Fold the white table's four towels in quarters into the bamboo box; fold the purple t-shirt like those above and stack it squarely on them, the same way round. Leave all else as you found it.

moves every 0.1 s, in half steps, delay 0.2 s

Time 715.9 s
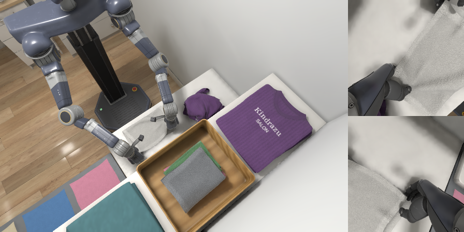C567 R445808323481585548557550435029t515525624i521569625m504569625r488569622l472572609e373739355 L489809372476579556469439573000t517459624i522443626m504446625r488451622l472449609e479751439

R502492499t501495500i500505500m500505500r500505500l500505500
R502492499
R503494497t500495500i500505500m500505500r500504500l500505500
R501494496
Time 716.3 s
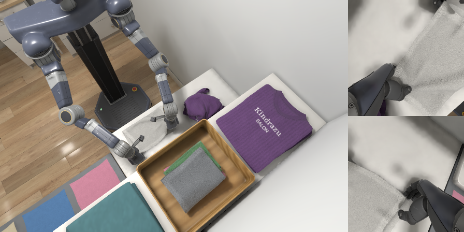C567 R446807322481585548557550435040t515519624i521574625m504574625r488575622l472577609e374738355 L489809372476579556469439573000t517459624i522443626m504446625r488451622l472449609e479751439

R500492498t500495500i500504500m500504500r500504500l500504500
R500494498t500497500
R500494498t500496500i500504500m500504500r500504500l500504500
R502494499
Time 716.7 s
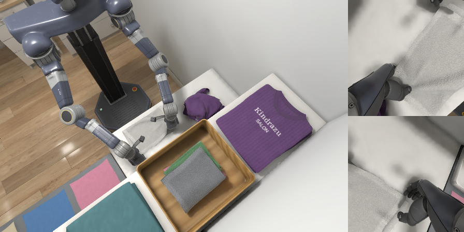C567 R447806321481585548557550435051t515514624i521579625m504580625r488580622l472582609e376737355 L489809372476579556469439573000t517459624i522443626m504446625r488451622l472449609e479751439

R502492499498500500500m500501500l500501500
R499490498496500499500
R495484497490500498500t500501500i500499500m500499500r500499500l500498500
R495476497486498497500l500499500e472498489
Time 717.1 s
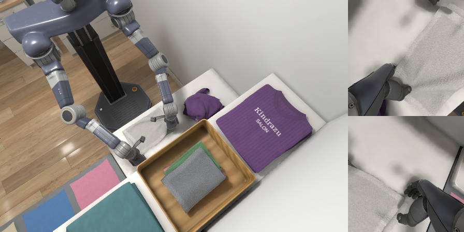C567 R447805320481586547558549434056t515512624i521582625m504582625r488582622l472584609e376736354 L489809372476579556469439573000t517459624i522443626m504446625r488451622l472449609e479751439

R495468495483498496500t500504500r500498500l500498500
R495466495483498496500t501510500i500495500m500497500l500499500
R495474497484498496500t500503500i500498500m500499500l500499500
R497482497490498498500t501509499i500494499m500496499r500499500
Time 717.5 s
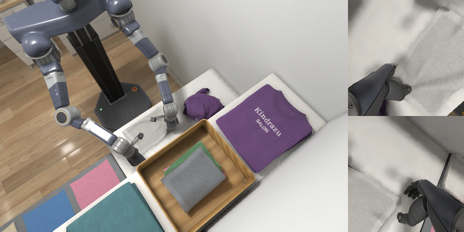C567 R447799318483592536560538430050t515516624i521580626m504581625r488581622l472582609e368736352 L488809372476579556469439573000t517459624i522443626m504446625r488451622l472449609e479751439

R498490500496498499500t500496500i500501500m501500500
hold
hold
hold
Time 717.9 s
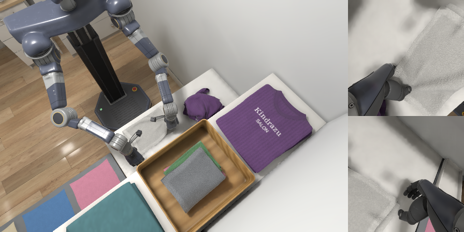C567 R446797317484594531561534429047t515517624i521578625m504579625r488580622l472582609e366736351 L489809372476579556469439573000t517459624i522443626m504446625r488451622l472449609e479751439

hold
Rm499500500 Lt500483493i498513495m500504498r500499500
L498498500t499492497i498507497m500500499r499495500l500496500
L499498498t498503500i499500499m500496500r500492500l500492500
Lt498506501i499498500m500495501r500492500
L498496500t498511501i500494500m500492501r500491500l500493500
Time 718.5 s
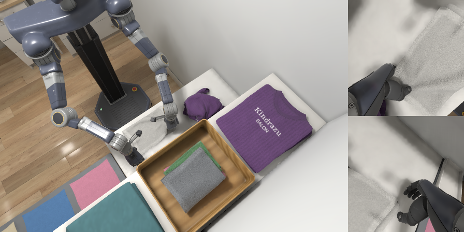C567 R446797317484593532561535429050t515515624i521579625m504579625r488580622l472582609e366736351 L488809371476579557469439573001t516460624i521442626m504444625r487447622l472445609e479751438

R500498502498500500500 L499496498t499508501i500495500m500496500r500494500l500494500
L500496498t500507500i500494500m500494500r500493500l500492500
Lt501502500i500498500m500498500r500497500l500495500
L500496500t500505500i500495500m500495500r500494500l500494500
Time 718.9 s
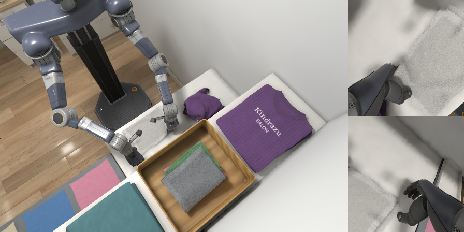C567 R447797317484594531561534429050t515515624i521579625m504579625r488580622l472582609e366736351 L489809371476579557469439573018t515470625i521437625m504437625r488437622l472436609e479750438

L500496498t500503500i500497500m500497500r500497500
L502496499t500505500i500495500m500495500r500495500l500495500
L502496499t500503500i500498500m500497500
L501494496t500505500i500496500m500496500r500495500l500495500
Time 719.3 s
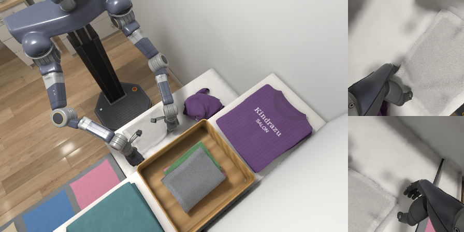C567 R447797317484594531561534429050t515515624i521579625m504579625r488580622l472582609e366736351 L489808370476579557469439573027t515474625i521432625m504432626r488432622l472430609e479749437

L501494496t500503500r500497500l500497500
L503496497t500503500i500497500m500497500r500497500l500497500
L507498496496500499500t500503500i500497500m500497500r500498500l500498500
L511498488492500498500
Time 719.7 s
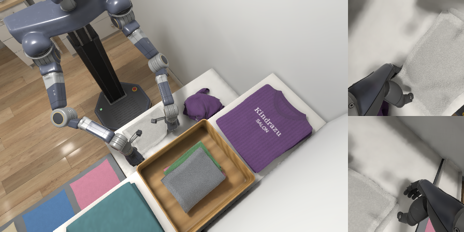C567 R447797317484594531561534429050t515515624i521579625m504579625r488580622l472582609e366736351 L490807369476579557469439573034t515478624i521429626m504428626r488428622l472426609e479748436

L516498483491500496500t500503500i500497500m500498500r500497500l500497500
L521496481489500495500r500498500
L524496477487500495500
L527496474487500495500
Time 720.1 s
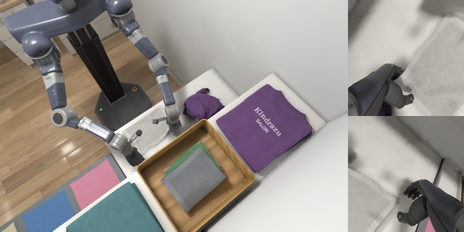C567 R447797317484594531561534429050t515515624i521579625m504579625r488580622l472582609e366736351 L494807365478583551468444577041t514481624i521425626m504425626r488424622l472422610e479747435

L528496472485500494500
L525496473485500492500
L522494477485500492500t501498500i500501500m500501500r500503500l500503500
L516490483485502494500i500502500r500502500l500502500
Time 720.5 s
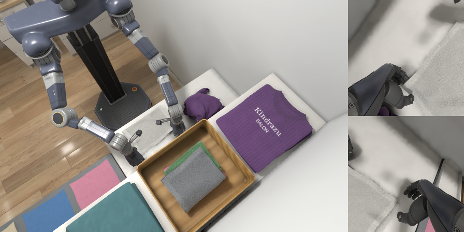C567 R447797317484594531561534429050t515515624i521579625m504579625r488580622l472582609e366736351 L500807359481588543466453581042t514482624i521424626m504425626r487424622l472422610e480745433

L513484489485504494500t500497500i500504500m500503500r500503500l500502500
L510474492485504494500t500495499m500502499r500505500l500506500
L509464496487504495500t500497500i500503500m500504500r500503500l500502500
L506460499489504495500t500496499i500502499m500502499l500502500e515500516
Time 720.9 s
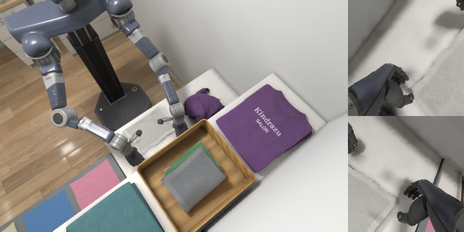C567 R447797317484594531561534429050t515515624i521579625m504579625r488580622l472582609e366736351 L504804354487594532466465587035t515478624i521428626m504427625r488428622l472425610e481746436

L502462500488504497500t501491499i500505499m500503500l500501500e513500515
L502470500492502498500t500499500i500502500m500501500e508498510
L500482502496502499500t500493499i500505500m500502500
L498490501t499504501i500499501m500500501
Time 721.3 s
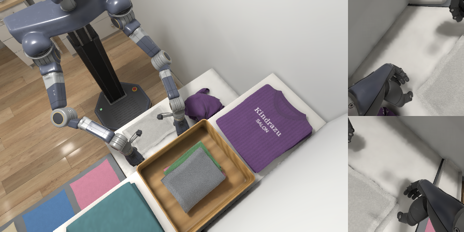C567 R447797317484594531561534429050t515515624i521579625m504579625r488580622l472582609e366736351 L505796353491596525467473590025t516471623i521432625m504431625r488430622l472428610e483747440

R498498501
Li500497500
hold
Rt500501500i500499500r500499500l500498500 Li500501500m500501499r500501500
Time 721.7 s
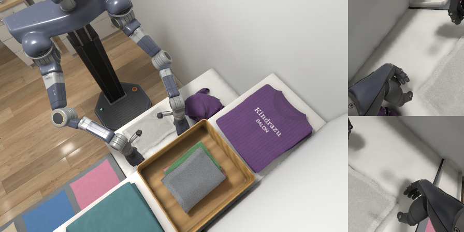C567 R447797317484594531561534429050t515515624i521579625m504579625r488580622l472582609e366736351 L505795353491596525467474591029t515475624i521431625m504430626r488430622l472428610e484747440

R498498508498502500500t500506500i500497500m500498500 L495498505498502500500i500501500
R497498512496502499500t500503500m500497500r500497500l500496500 L489500510496506499500t500497500i500503500m500503499r500503500l500503500
R497500520494504499500t500503500i500496500m500495500r500495500l500496500 L481502518494510499500t501494499m500502500r500503500
R498500526490508498500t500505500i500497500m500498500r500493500l500494500 L474502522494514499500t500497500i500503500m500503500r500504500l500503500
R496502534487510495500t500502500i500497500m500497500r500497500l500497500 L469504527492518498500t500499500i500501500m500499500r500504500l500504500
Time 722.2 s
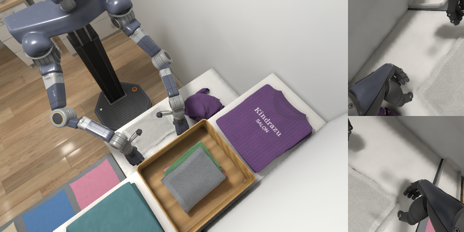C567 R446797318485594529561532427044t515518624i521577626m504577625r488578622l472579609e364738351 L504795354492597523470476592026t515474624i521433625m504433625r488432622l472430610e483750444

R495504538487510495500t500507500i500491500m500491500r500492500l500491500 L466508529490522500500t500495499i500503499m500501500r500505500l500506500
R495506538486510497500t500501500i500499500m500499500r500496500l500496500e480516507 L466512531490522500500t500498500i500503500m500503500l501504500
R495508538486510497500t500508498i500496499m500499499r500495500l500496500e484514506 L466512529490522498500t500497500i500504500m500509500r500506500l501506500
R495510538486510497500t500505500i500493500m500494500r500494500l500495500 L469512527488522497500t500498500m500505500r500505500l500505500
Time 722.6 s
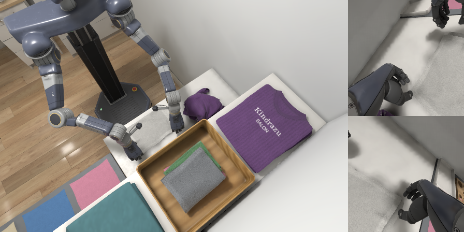C567 R446798325490597521556523420032t515523624i521570626m504570625r488570622l472571609e358742353 L497797360496598517484482597019t515469624i521436625m504434625r488437622l472435610e481758452

R495510538486510497500t500503500i500495500m500495500 L469514527490522500500t500497500i500504500m500505500r500506500l500506500
R494512540487510495500t500501501i500496500m500496500r500494500l500495500 L469516527490522500500t500497500i500504500m500505500r500506500l500506500
R492514539487510495500t500503500i500494500m500495500r500494500l500495500 L469516525490520500500t500497500i500504500r500506500l500506500
R490518541490510498500i500495500r500494500l500495500 L469518527492518500500t500497500i500505500m500505500
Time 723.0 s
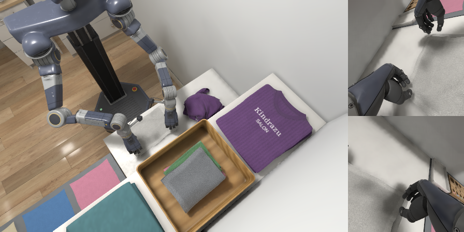C567 R445800333495599511550512414023t515528624i521565625m504567625r488564622l472566609e355747356 L490800365500600509501491600011t515467624i521440625m504441625r488444622l472442610e475764461

R491520543493510496500t499504500i500495500m500495500r500494500l500495500 L469522527493518502500t500496500i500505500m500505500
R492524539493510496500t499504500i500494500m500495500r500494500l500495500e498520518 L473526524493518502500i500505500m500505500
R492528531493510496500t500504500m500495500r500494500l500495500e501516515 L479528519494516501500t500496500i500505500m500503500
R496530517494508499500t500504500i500494500m500495500l500495500 L486530513496512501500t500496500
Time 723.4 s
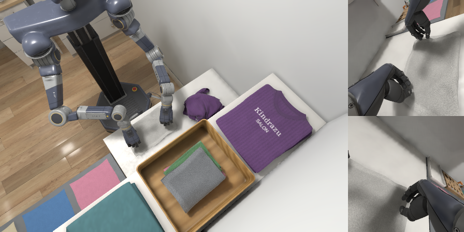C567 R443805342499600504543504410014t515531624i521559626m504561625r488556622l472560609e353752360 L484805370500600503515497599001t515463624i521446625m504448625r488449622l472447610e469769468

R498528508t500504500i500494500m500495500l501496500 L495528505
R500522502t500504500m500495500 L500520502500502500500t500499499i500502499
R498514501t500505500i500496499m500495500r500498500l500497500 L500512502t501492497i499506498m500503499r500505500l500502500
Rt500505500i500495498m500495500r500496500l500495500 L498506501t501485494i499510496m500505498l500504500
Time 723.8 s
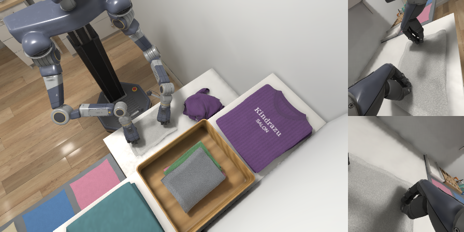C567 R443811345500600500539500408002t515536624i521552626m504555625r488551622l472554609e353755362 L481811372500600500522500598000t515460624i521449626m504450625r488449622l472447610e466771470

R498500500t500505500m500494500 Lt502480492i499513495m500506497
Rt500506500
Rt500507499
Rt500507499i499497499 Lt503483493i496512495m501505498
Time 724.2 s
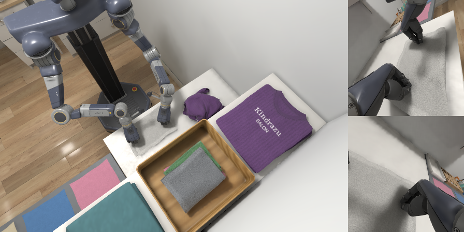C567 R443812344500600501539501408000t515540625i522549625m503548626r488548622l472549609e353755363 L481813372500600500522500597000t515456623i523450626m504452624r488453622l472451610e466771470

Rt501508497m501497499
Rt502516494i498492497m501495497
R498498500t503523490i498487495m501493496 Lt504483493
Rt503522490 Li498513495
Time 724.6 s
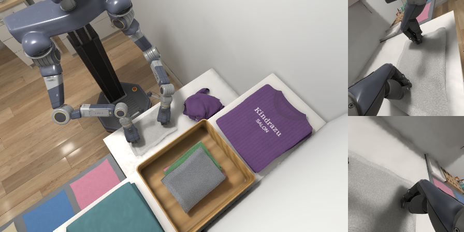C567 R443812344500600501539501408000t515542625i522551626m504547626r488547622l473549609e353755363 L481813372500600500522500598000t513455623i522451625m504452625r488454622l472451610e466771470

Lm501506497
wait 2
R500500502
L500502502
R498502501 L500504502
hold
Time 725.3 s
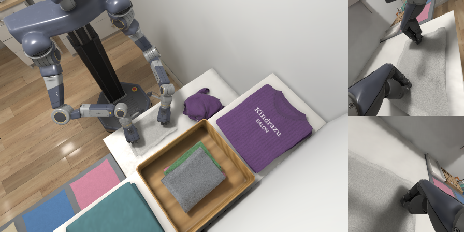C567 R443812344500600501539501408000t514545624i522551626m504547625r488547622l473549609e353755363 L481813372500600500522500598000t514454623i522451625m504452625r488454622l472451610e466771470

L498502501
R500500502 L498504501
R500502502
L498504501
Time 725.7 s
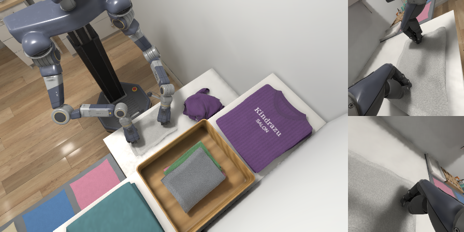C567 R443813344500600501539501408000t514545624i522551626m504547625r488547622l473549609e353755363 L482813372500600500522500598000t514454623i523451625m504452625r488454622l472451610e466771470

hold
R500502500
hold
hold
hold
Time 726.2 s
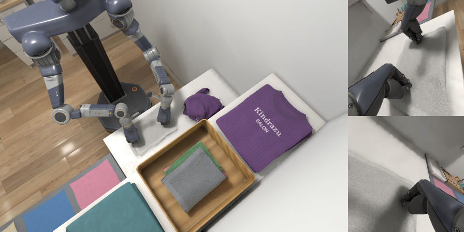C567 R443813344500600500539501408000t514546624i522551626m504546625r488547622l473549609e353756363 L481813372500600500522500598000t514454623i523451625m504453625r488454622l472451610e466771470

R496500501499500498500 L498506501
R492502498 L498506501502502500500
R489502495
R487502493
R489502493 L497504503500498500500
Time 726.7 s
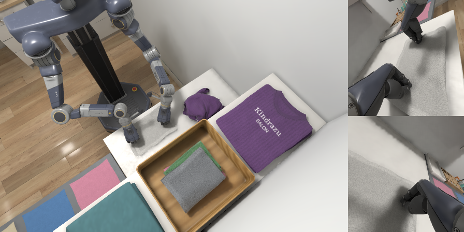C567 R442813344501600500539500408000t514546624i522551626m504546625r488547622l473549609e352756363 L481813372500600500523500597000t514454623i523451625m504453625r488454622l472451610e467771470

R495502495500496500500 L494504507500496500500
R500502492500490500500 L491504510500490500500
R503502486500484502500 L486504515502484500500
R506502485498478501500 L481506518502478500500
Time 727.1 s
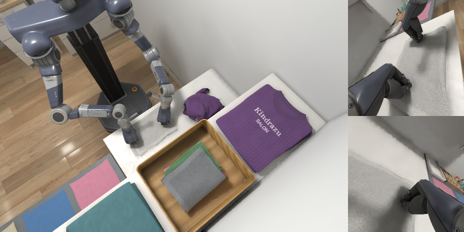C567 R441813343501600500540500408000t514546624i522551626m504545625r488547622l473549609e350756363 L481813373500600500521500598000t514454623i523450626m504453625r488454622l472451610e466771470

R508502483498474500500 L479506519500474500500
R511502482500472500500 L476506521500472500500
R513502481500470500500 L474506520502472500500
R514502483500470500500 L474506520502472500500
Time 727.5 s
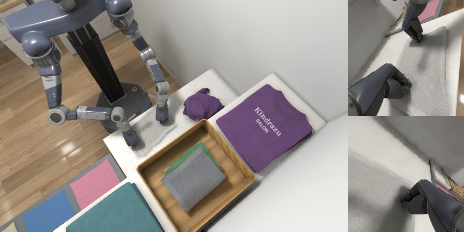C567 R443813340501600500556499417000t514546624i522550626m504545625r488547622l473549609e348753360 L477813376500600499503501600000t514453623i523450626m504452625r488454622l472451610e455775475

R516502485500472500500 L473506518502470500500
R516502485498472500500 L473506518502470500500
R515502487498470500500 L471506516502472500500
R517502488500470500500 L470506515502472500500
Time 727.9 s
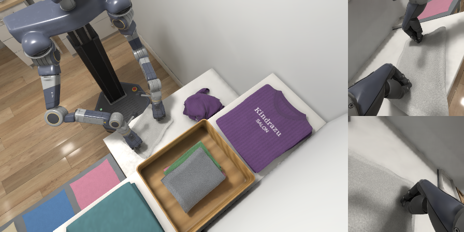C567 R446813336500600500573500432000t514546624i522550626m504545625r488547622l473549609e349749357 L472813379500600499481501598000t514453623i523450626m504452625r488454622l472451610e443778478

R519502488500472500500 L470506513502470500500
R518502492500472500500 L470506511502470500500
R518502494498470500500 L469506511502472500500
R520502495498470500500 L467506510502472500500
